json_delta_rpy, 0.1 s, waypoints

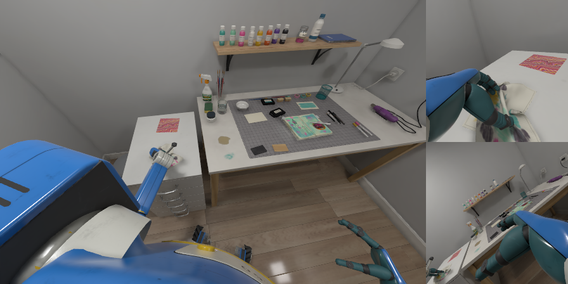R 302 -334 937, 23 96 -17, 97 -22 9, 96, tips 15 -12 123, 21 106 124, 4 106 125. L 479 466 781, 50 6 -86, 0 -100 -7, 65, tips 15 -4 125, 21 -85 125, 4 -85 125. Base. Head 20 50. Camera 124 26 1469, 60 22 -77, 34 -94 0

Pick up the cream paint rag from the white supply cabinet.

{"right": {"position": {"x": -0.1, "y": -0.3, "z": 0.0}, "rotation": {"roll": 0.5, "pitch": 0.1, "yaw": 0.0}, "index": {"index_x": 0.0, "index_y": -0.1, "index_z": 0.0}}, "left": {"position": {"x": 3.7, "y": -0.2, "z": -30.0}, "rotation": {"roll": 0.0, "pitch": -0.1, "yaw": 0.0}, "grip": 0.56, "thumb": {"thumb_x": 0.0, "thumb_y": -4.7, "thumb_z": 0.0}, "index": {"index_x": 0.0, "index_y": 8.2, "index_z": 0.0}, "middle": {"middle_x": 0.0, "middle_y": 8.1, "middle_z": 0.0}}, "base": {"forward": 0.1, "left": 0.0, "turn_left": 0.0}, "head": {"pan": -0.8, "tilt": 0.0}}
